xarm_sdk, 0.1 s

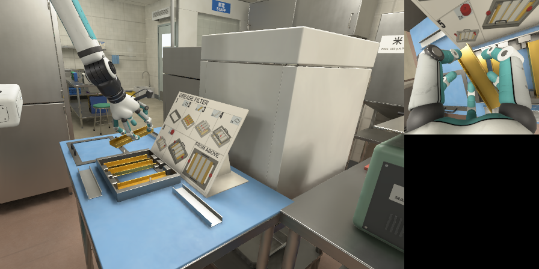R 507 -57 149, 51 23 -83, -80 -23 -55, 70, tips 0 -43 146, 41 -13 146, 26 34 146, -26 35 146, -41 -13 147. Base. Camera 221 -859 408, 56 77 -32, 82 -58 4
arm.set_servo_cartesian([506.8, -57.2, 149.4, -146.4, 3.7, -71.6])
arm.set_gripper_position(379)
arm.move_thumb(0.0, -43.2, 146.2)
arm.move_index(41.1, -12.9, 146.5)
arm.move_middle(25.7, 34.4, 146.5)
arm.move_ring(-26.0, 34.8, 146.1)
arm.move_little(-40.6, -13.3, 146.6)
base.move(0.0, 0.0, 0.0)

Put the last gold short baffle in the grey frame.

arm.set_servo_cartesian([499.3, -117.7, 126.8, -149.9, 1.6, -82.6])
arm.set_gripper_position(298)
arm.move_thumb(0.0, -42.4, 147.0)
arm.move_index(40.4, -12.7, 145.7)
arm.move_middle(19.1, 32.3, 145.0)
arm.move_ring(-19.0, 33.7, 146.1)
arm.move_little(-40.8, -13.4, 146.6)
base.move(-0.1, -0.2, 0.0)
